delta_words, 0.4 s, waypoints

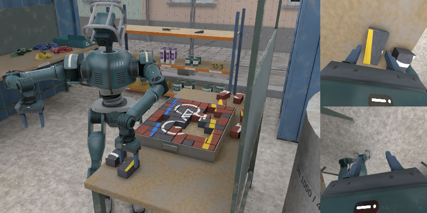R -618 641 1201, 0 100 0, -99 0 -10, 68. L -147 758 1056, 0 100 -1, -88 1 47, 68. Base. Camera 811, 0 41 91, 100 0 0

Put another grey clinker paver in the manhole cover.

L up 1 close 27 B500500500
